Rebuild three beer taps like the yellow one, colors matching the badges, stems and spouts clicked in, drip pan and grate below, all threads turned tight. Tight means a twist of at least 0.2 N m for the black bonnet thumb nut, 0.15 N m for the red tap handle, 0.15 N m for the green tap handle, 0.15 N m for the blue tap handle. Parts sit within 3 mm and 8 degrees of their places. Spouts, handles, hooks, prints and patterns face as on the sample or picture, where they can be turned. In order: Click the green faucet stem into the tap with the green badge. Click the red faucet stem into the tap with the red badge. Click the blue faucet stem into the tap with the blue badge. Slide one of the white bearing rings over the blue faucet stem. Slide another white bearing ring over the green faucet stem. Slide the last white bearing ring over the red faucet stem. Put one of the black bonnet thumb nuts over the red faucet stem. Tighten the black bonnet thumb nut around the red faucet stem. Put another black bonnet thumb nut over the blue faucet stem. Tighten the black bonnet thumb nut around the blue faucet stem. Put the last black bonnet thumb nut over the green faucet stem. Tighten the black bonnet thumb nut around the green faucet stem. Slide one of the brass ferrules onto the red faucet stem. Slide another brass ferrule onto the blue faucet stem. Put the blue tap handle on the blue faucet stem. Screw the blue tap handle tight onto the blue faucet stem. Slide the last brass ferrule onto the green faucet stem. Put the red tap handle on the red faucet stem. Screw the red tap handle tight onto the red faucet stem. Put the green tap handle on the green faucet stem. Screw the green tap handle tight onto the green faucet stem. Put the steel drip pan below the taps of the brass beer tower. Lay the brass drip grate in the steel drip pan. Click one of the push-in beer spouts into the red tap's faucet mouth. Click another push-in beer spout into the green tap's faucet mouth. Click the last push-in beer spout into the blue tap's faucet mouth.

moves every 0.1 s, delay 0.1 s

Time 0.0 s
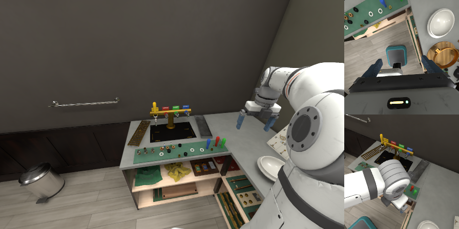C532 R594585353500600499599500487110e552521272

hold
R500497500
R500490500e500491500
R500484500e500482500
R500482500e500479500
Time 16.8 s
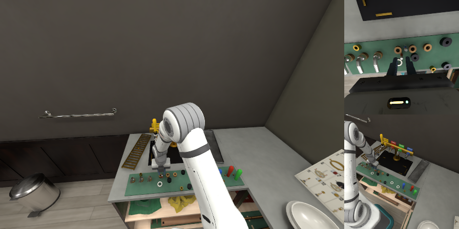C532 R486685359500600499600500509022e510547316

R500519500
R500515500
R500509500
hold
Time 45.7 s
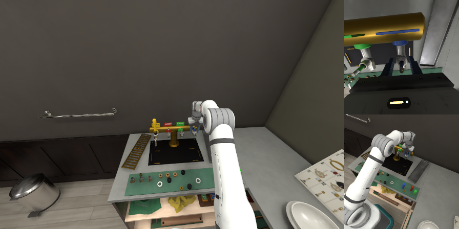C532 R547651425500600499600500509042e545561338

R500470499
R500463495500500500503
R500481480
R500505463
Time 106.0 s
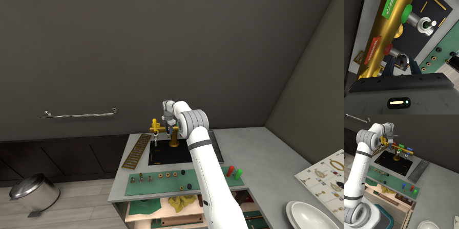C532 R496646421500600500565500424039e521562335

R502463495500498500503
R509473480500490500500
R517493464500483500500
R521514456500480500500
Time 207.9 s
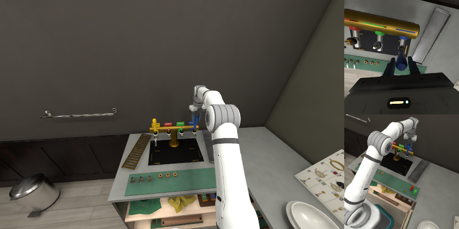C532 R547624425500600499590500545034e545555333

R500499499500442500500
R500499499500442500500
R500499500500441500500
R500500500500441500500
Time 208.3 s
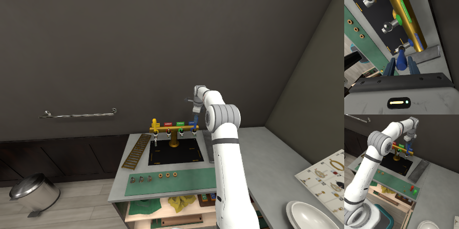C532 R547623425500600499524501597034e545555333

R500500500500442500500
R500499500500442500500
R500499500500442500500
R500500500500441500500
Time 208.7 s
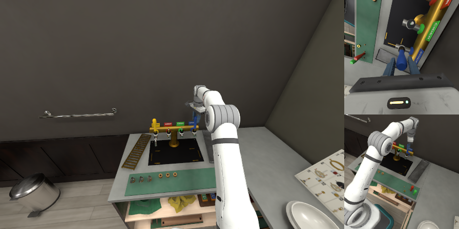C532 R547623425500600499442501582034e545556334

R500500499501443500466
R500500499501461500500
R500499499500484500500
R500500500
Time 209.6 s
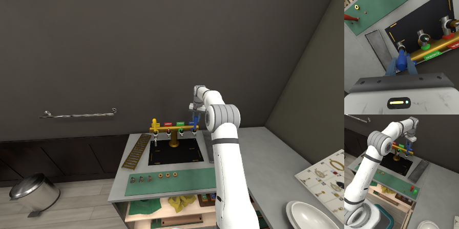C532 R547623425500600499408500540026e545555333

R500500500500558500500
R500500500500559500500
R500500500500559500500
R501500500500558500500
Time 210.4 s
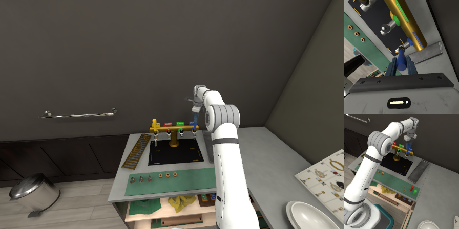C532 R547623425500600499553501585026e545555333

R500500499500558500500
R500500499500559500500
R500500499500559500500
R500500499500558500500
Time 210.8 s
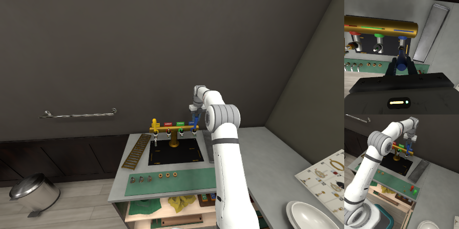C532 R547623425500600499599500516026e545555333

R500500499500558500500
R500500499500559500500
R500500499500559500500
R500500499500558500500
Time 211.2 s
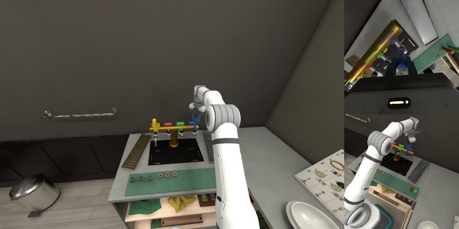C532 R547623425500600500576500435026e545555333

R500500499499558500500
R500500499499558500500
R500500499500559500500
R499500499500559500500
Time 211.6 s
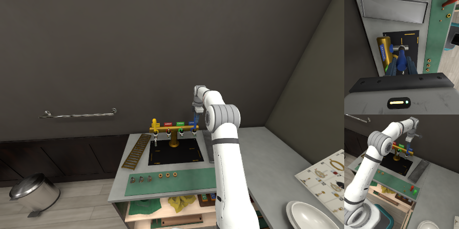C532 R547623425500600500490500400026e545555333

R499500499499558500500
R500500500499558500500
R500500499500555500500
R500500500500535500500
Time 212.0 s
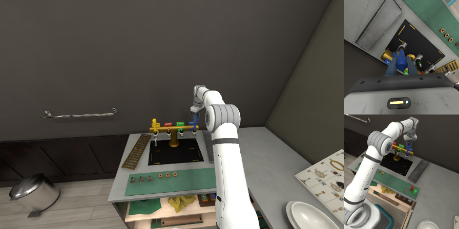C532 R547624425500600499418500442026e545555333

R500500500500513500500
hold
hold
R500500500500500500510
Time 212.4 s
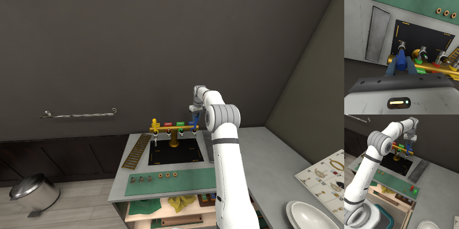C532 R547624425500600500408500461026e545555333

R500500500500500500508
hold
hold
R500499500500496500500
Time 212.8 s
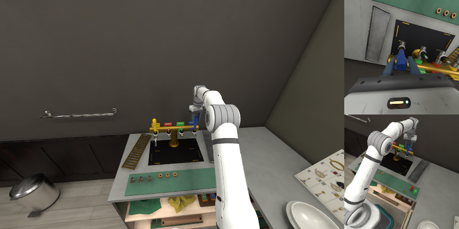C532 R547624425500600499408500461034e545555333

R500499500500476500500
R500500499500454500500
R500500499500444500500
R500499500500442500500
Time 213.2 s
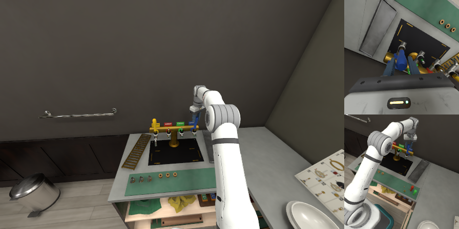C532 R547624425500600499427500432034e545555333

R500500500500442500500
R500500500500442500500
R500499500500441500500
R500499500500441500500
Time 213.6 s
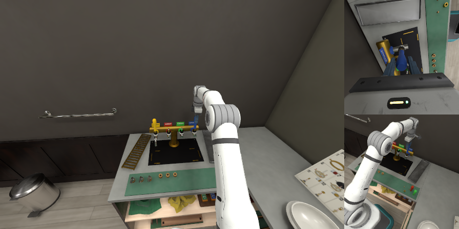C532 R547624425500600500503500400034e545555333

R500500499500442500500
R500500499500442500500
R500500500500442500500
R500500500500441500500
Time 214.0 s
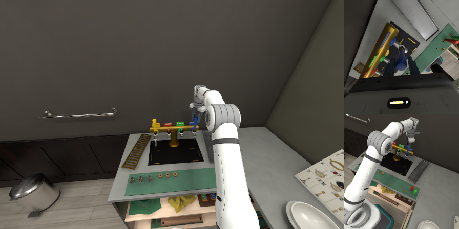C532 R547623425500600500578500437034e545555333

R500500500500441500500
R500499499500442500500
R500499500500442499500
R500500500500442499500
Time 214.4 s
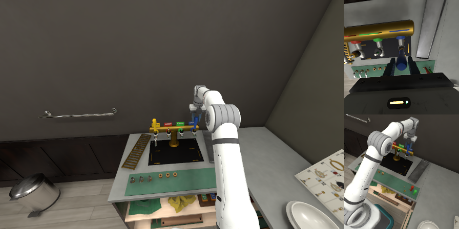C532 R547623425499600499598501518034e545555333

R500500500500441500500
R500500500500441500500
R500499500500442500500
R499499499500442500500
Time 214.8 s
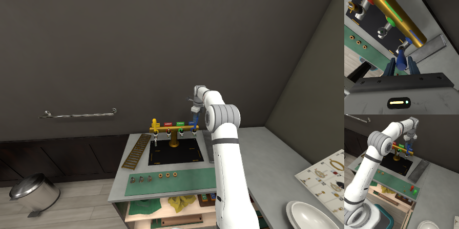C532 R547624425500600499550501587034e545555333

R500499499500442500500
R500500500500441500500
R500500500500441500500
R500500500500442500500
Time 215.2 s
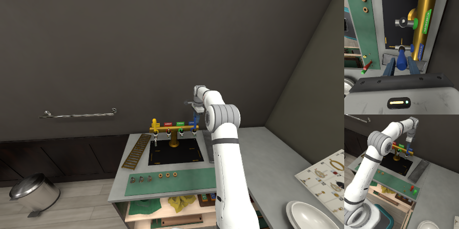C532 R547623425500600499457501590034e545556333

R500499500500442500500
R500499500500445500466
R500500500500465500500
hold
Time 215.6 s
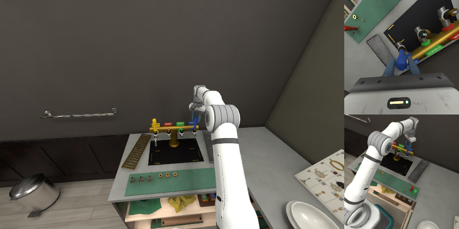C532 R547623425500600499408501538034e545556333

hold
R500500499500500500500
hold
hold
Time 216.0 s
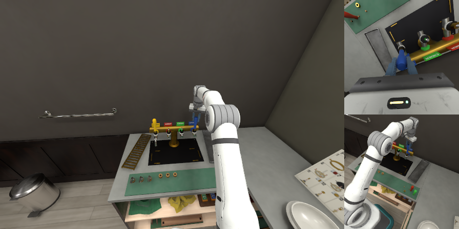C532 R547623425500600499404500527026e545555333

R500500499500524500500
R500500499500548500500
R500500500500558500500
R500500500500558500500
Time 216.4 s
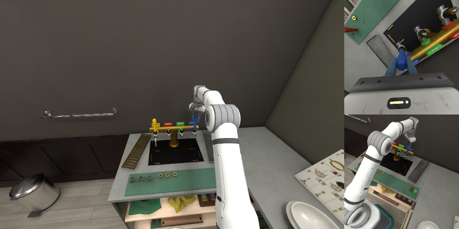C532 R547623425500600499418500558026e545555333

R500500499500558500500
R500500499500559500500
R500500500500559500500
R500500500500558500500
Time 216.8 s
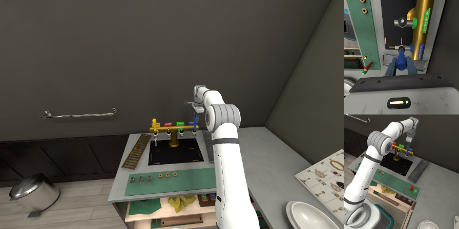C532 R547623425500600500491500600026e545555333

R500500500500558500500
R500500500500559500500
R500500499500559500500
R500500499500558500500
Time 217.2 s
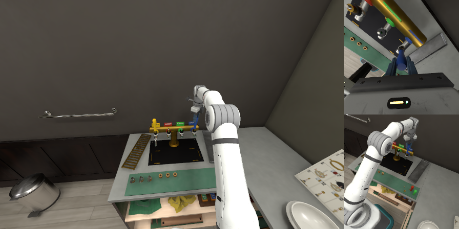C532 R547624425500600499577500564026e545555333

R500500500500558500500
R500500500499559500500
R500500500500559500500
R500500499500558500500
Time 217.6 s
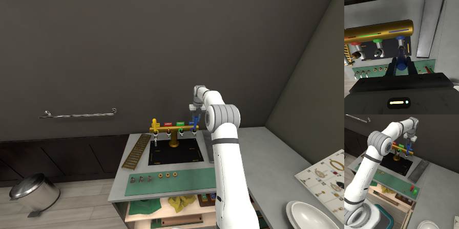C532 R547624425500600499600500494026e545556333

R500500499500558500500
R500500500500559500500
R500500500500559500500
R500500499500558500500
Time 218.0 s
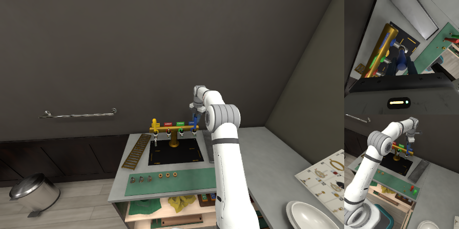C532 R547624425500600500561500420026e545555333

R500500499500558500500
R500500499500559500500
R500500500500559500500
R500500499500558500500
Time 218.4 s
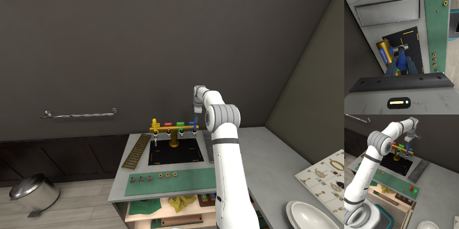C532 R547624425500600500479500402026e545555333

R500500499500558500500
R500500499500555500500
R500500499500535500500
R500500499500513500500
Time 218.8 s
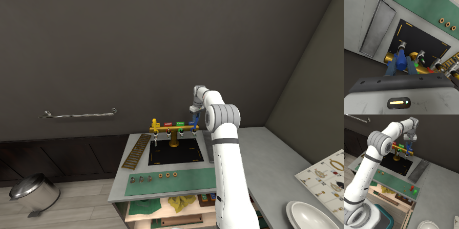C532 R547624425500600500413500450026e545555333

hold
hold
R500500499500500500510
R500500499500500500508
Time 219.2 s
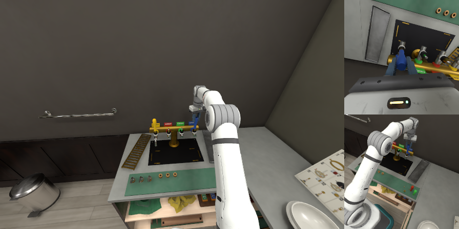C532 R547624425500600500408500461026e545555333

hold
R500499500
R500499500500495500500
R500500500500476500500
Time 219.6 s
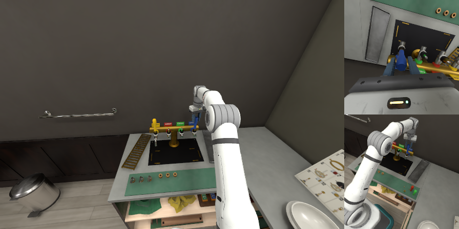C532 R547624425500600499408500460034e545555333

R500500500500455500500
R500500500500444500500
R500499500500441500500
R500499500500441500500
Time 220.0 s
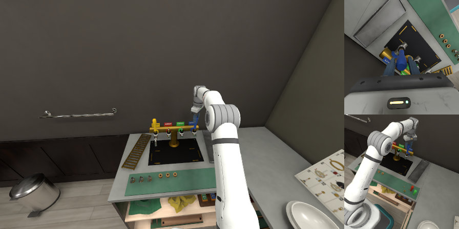C532 R547624425500600499451500413034e545555333

R500499500500442500500
R500500500500442500500
R500500500500441500500
R500500499500441500500
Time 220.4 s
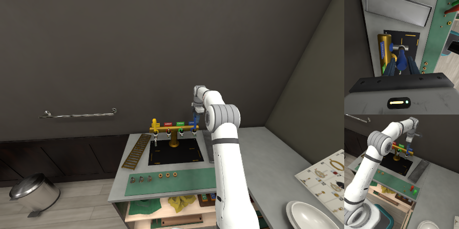C532 R547624425500600500545500411034e545555333

R500500499500442500500
R500499500500442500500
R500500500500442500500
R500500500500442500500
